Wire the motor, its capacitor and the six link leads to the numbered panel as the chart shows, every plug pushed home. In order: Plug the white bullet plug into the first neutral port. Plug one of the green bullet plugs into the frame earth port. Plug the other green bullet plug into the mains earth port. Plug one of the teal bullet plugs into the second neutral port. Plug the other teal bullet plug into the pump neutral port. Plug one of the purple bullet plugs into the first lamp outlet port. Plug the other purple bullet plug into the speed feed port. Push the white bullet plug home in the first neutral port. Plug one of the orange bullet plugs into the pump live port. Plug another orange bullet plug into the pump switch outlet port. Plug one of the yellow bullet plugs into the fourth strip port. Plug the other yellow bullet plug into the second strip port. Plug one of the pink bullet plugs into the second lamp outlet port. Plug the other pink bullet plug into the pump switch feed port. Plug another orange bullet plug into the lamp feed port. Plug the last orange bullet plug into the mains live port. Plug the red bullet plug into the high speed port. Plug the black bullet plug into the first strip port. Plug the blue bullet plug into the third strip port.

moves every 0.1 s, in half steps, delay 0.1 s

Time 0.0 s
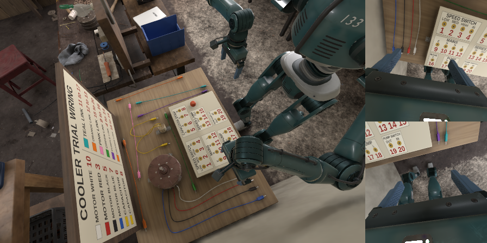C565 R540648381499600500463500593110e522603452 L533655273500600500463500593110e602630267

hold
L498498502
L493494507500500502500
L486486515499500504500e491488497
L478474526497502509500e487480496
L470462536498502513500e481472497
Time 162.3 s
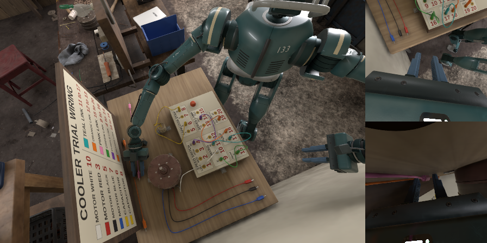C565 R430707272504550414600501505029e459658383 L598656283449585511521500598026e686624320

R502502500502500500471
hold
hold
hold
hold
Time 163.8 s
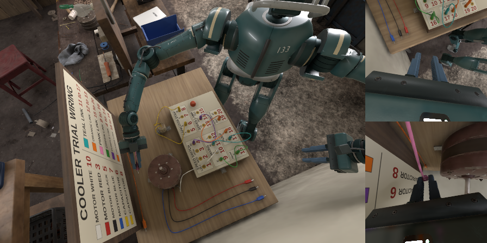C565 R436680279508558419589532533012e449640394 L598656283449585511521500598026e686624320

R538430540509442559500
R540440540506440556500
R540444540506436554500
R540450542505434552500e495470515
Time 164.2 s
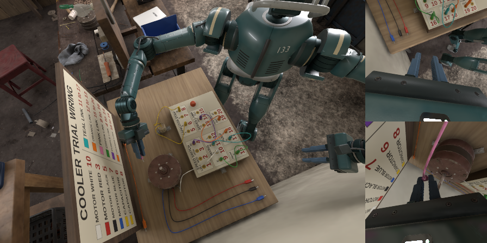C565 R445666287514568428546560565012e447633400 L598656283449585511521500598026e686624320

R542454543503434550500
R542460543503432548500
R542464543502430546500
R545468545499428543500
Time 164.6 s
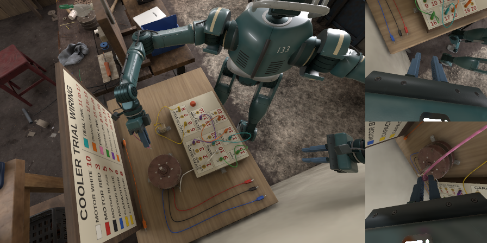C565 R453657297521576438486565575012e446627403 L598656283449585511521500598026e686624320

R545472547497428539500
R545478547494428536500
R547482548494426536500e499490514
R548486550494424534500e500486510
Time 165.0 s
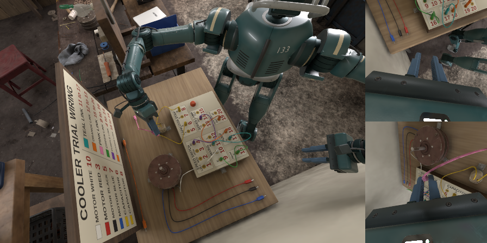C565 R463652307528582449433554551012e446626406 L598656283449585511521500598026e686624320

R548490550493424530500
R548498550490424526500
R550500552488422524500
R550506554488422522500
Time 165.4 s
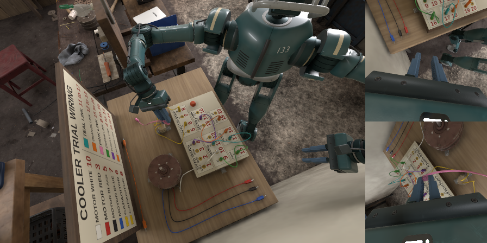C565 R473650318535586462407537500012e445625409 L598656283449585511521500598026e686624320

R550514554487422521500
R550520554484422515500
R550528554482422513500e500506520
R551536556482422511500
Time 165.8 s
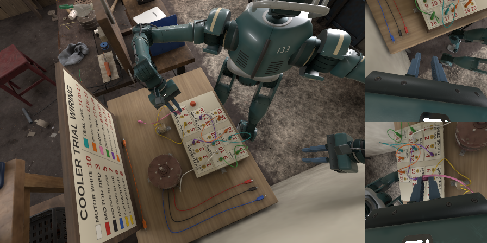C565 R484653330541587474420521444012e445627412 L598656283449585511521500598026e686624320

R553546558481422507500
R553562558479422506500
R552574554478426502500
R548590550482440501500
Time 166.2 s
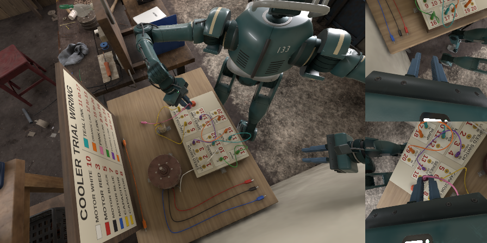C565 R496665343547587487464506407012e445629418 L598656283449585511521500598026e686624320

R538596540488460500500
R523590528494480499500
R513578516e501508508
R505546507e501502504
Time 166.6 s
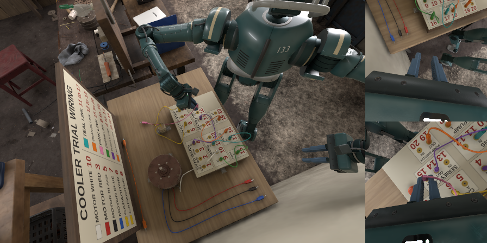C565 R503685351550586494489499401012e445635422 L598656283449585511521500598026e686624320

hold
hold
hold
hold
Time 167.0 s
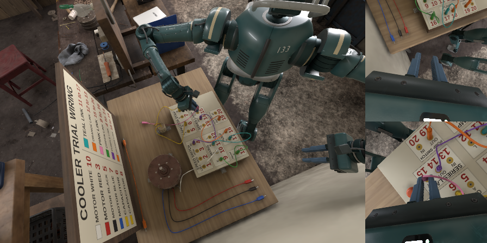C565 R503688351550586493489498401012e445635422 L598656283449585511521500598026e686624320

R500510500500500502500
R500520500498498502500
R500520498
R500512498
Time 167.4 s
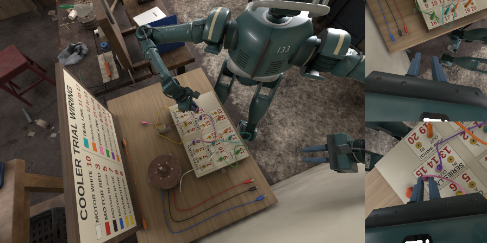C565 R503691351549587493490498401012e445635422 L598656283449585511521500598026e686624320

R500508500
R500510500
R500516500
R500524500
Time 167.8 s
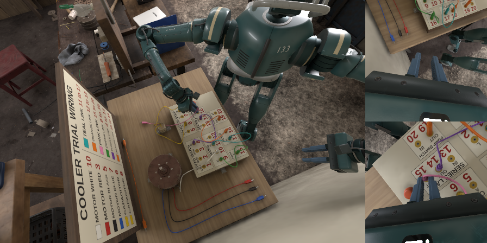C565 R503692351549587493490498401012e445636422 L598656284449585511521500598026e686624320

R500524498
R500522498
R500524498
R500520498
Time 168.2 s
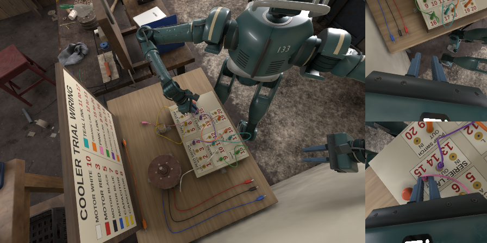C565 R503695351550586493490498400012e446637422 L598656284449585511521500598026e686624320

hold
hold
R500512498
R500504498
R500502498
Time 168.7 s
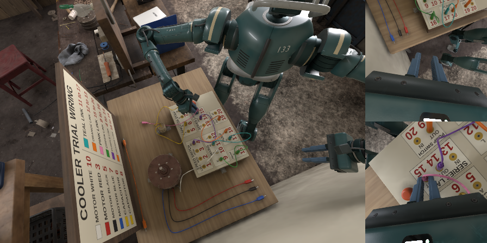C565 R503695351550586493490498400012e446637422 L598656283449585511521500598026e686624320

hold
hold
hold
R500500500500500500500
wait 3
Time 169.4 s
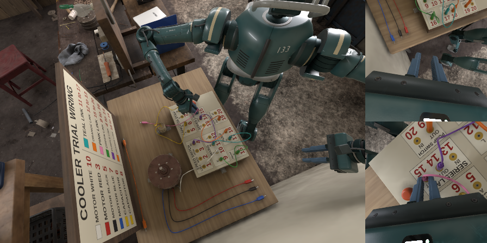C565 R503695351550587493490498400012e446637422 L598656283449585511521500598026e686624320

R500500500500500500513
hold
hold
hold
R500498500
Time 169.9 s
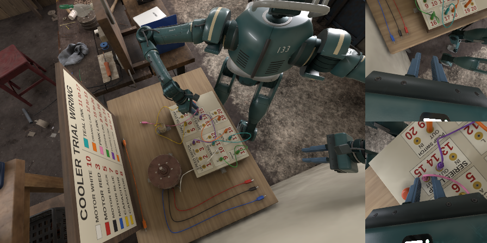C565 R503695351550587493490498400025e446637422 L598656283449585511521500598026e686624320

R490474500500500502500
R480440502499500504500
R470412501493496516500
R464402502485490527500
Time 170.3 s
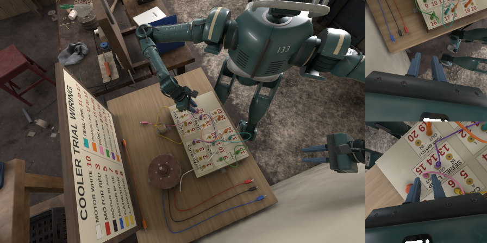C565 R500687351547588493490497401025e445635423 L598656283449585511521500598026e686624320

R451402499481484540500
R432410496479480551500
R411434491478476559500
R394464488479474563500
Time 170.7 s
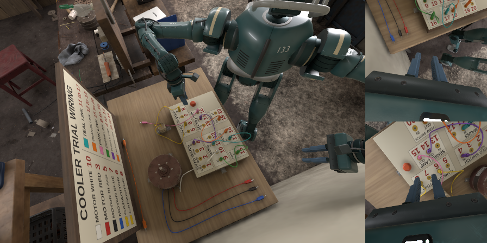C565 R488666351518597482507480402025e445629425 L598656283449585511521500598026e686624320

R384492486481474564500
R379514485482476568500
R383536484486478570500
R388550485490478571500
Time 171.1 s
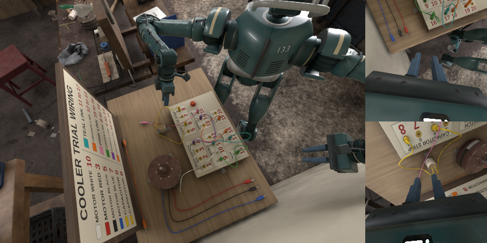C565 R463665347476591468536477409025e446628431 L598656283449585511521500598026e686624320

R398564488493480564500
R407574490496484558500
R423584491498488545500
R440590494500492533500
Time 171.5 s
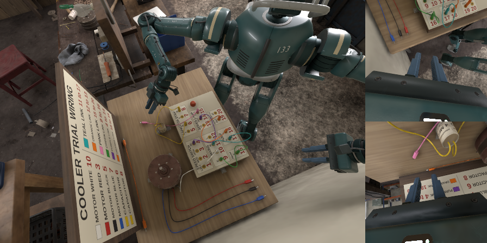C565 R441679345443571459554495416025e448631437 L598656283449585511521500598026e686624320

R459588497499494518500
R477578498
R492552499
R498524500
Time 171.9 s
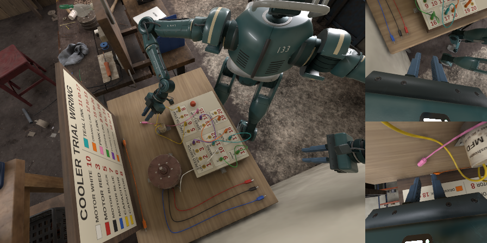C565 R434695344437564456557500418025e447634434 L598656283449585511521500598026e686624320

hold
hold
hold
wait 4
R489520498499490496512
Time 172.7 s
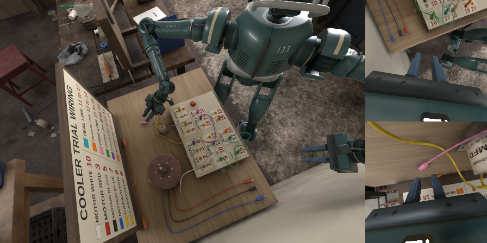C565 R434697344437564456557500418025e447635434 L598656283449585511521500598026e686624320

R479540496499480492500
R479540496499484494500
R487532494
R493522493
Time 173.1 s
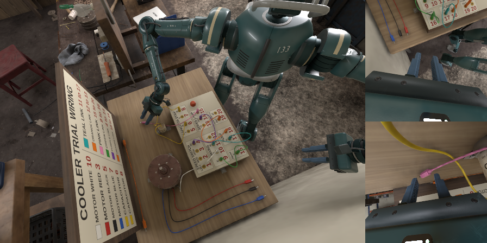C565 R430704343444566450565498424037e448635436 L598656283449585511521500598026e686624320

R493516495
hold
hold
hold
R500504500500500498463
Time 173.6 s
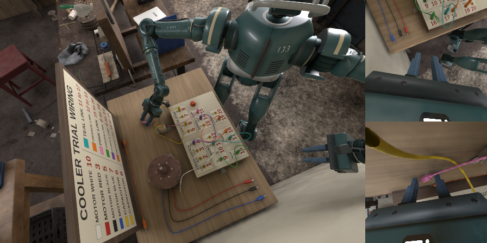C565 R429706342444566450565498424037e447636434 L598656283449585511521500598026e686624320

hold
hold
hold
R501502496
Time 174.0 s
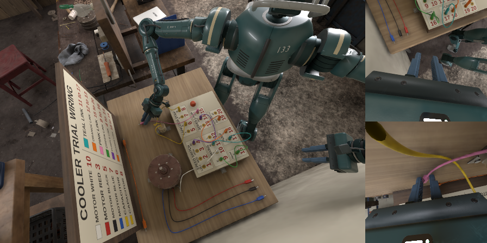C565 R429706342444566450565498424013e447636434 L598656283449585511521500598026e686624320

hold
R500502498500500500500
hold
hold
R506464501
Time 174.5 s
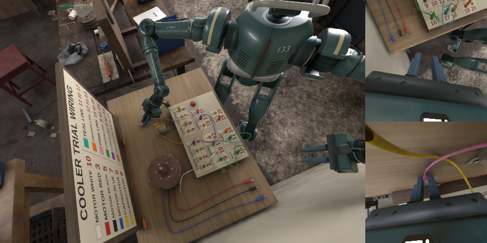C565 R429706342444566450565498424012e447636434 L598656283449585511521500598026e686624320

R514424501
R531398503
R545392502
R559392502
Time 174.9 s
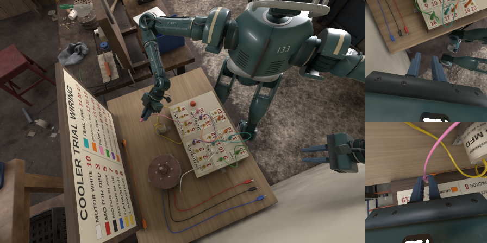C565 R434690342444566450565497424012e448632438 L598656283449585511521500598026e686624320

R570398504502500498500
R584404505504502489500
R596414505506504477500
R607426505511506459500
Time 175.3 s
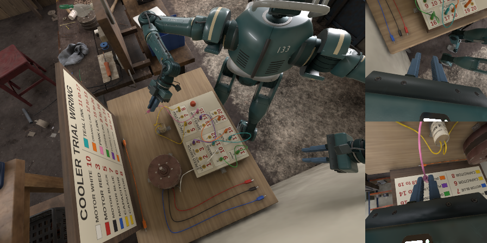C565 R450668343447570452564495423012e448630438 L598656283449585511521500598026e686624320

R615438506516508444500e484480432 Le498500500
R621452507521512435500e487474425 Le498500500
R628466510524516429500e493478424
R628486510528516428500e496492432
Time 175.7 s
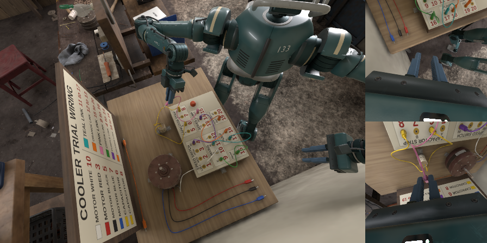C565 R475657345478591464552480417012e445627425 L598656283449585511521500598026e686624320

R627498508532518427500e496502442
R627516508536518427500e499510451
R623534507536518429500
R613554506537518434500
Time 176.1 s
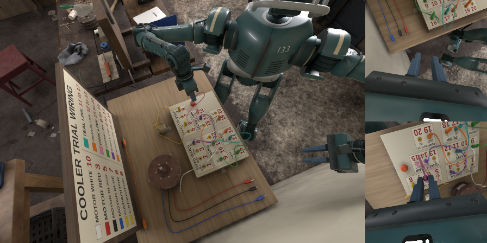C565 R502658348526596487530480407012e445626412 L598656283449585511521500598026e686624320

R603570506536516441500
R586584505532512450500
R567590502525510459500
R545590500516506475500
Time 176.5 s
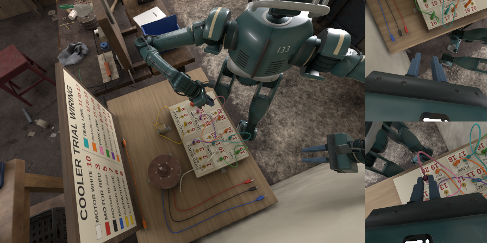C565 R523674349561579506515495401012e446636406 L598656283449585511521500598026e686624320

R522576500506504491500
R510546500504502497500e502512498
R502516500
hold
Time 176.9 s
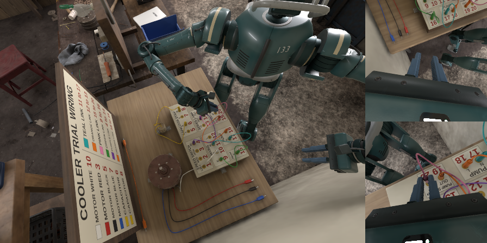C565 R527686350568573509513500401012e447644405 L598656283449585511521500598026e686624320

hold
R500500500
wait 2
R498508500498500500500
R498516500
R498516500
